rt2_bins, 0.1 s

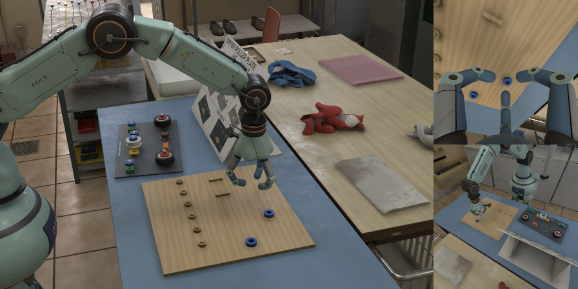R 615 -84 941, 0 1 -100, 99 -10 -1, 39, tips 0 -27 132, 24 14 132, -24 14 133. Base. Camera 260 -1212 1685, 20 86 -47, 97 -25 -4

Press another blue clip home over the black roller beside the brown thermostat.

0 133 119 119 128 128 128 186 128 128 128 128 128 128 128 128 128 128 128 128
